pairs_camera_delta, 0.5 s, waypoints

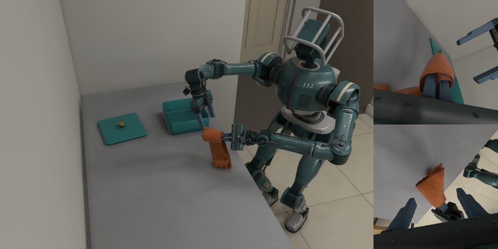R 91 -21 1552, 29 86 42, 54 -51 67, 81. L 133 56 1562, -93 -1 37, 7 -99 14, 4. Base. Camera 1131, 0 -80 -60

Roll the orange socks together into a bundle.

R: position x=+0 y=+0 z=+1 rotation rx=-0.1 ry=-0.2 rz=+0.3 | L: position x=+0 y=-1 z=+2 rotation rx=+55.0 ry=+5.5 rz=-25.6 grip=-4 | base forward=+0 left=+0 turn_left=+0.0
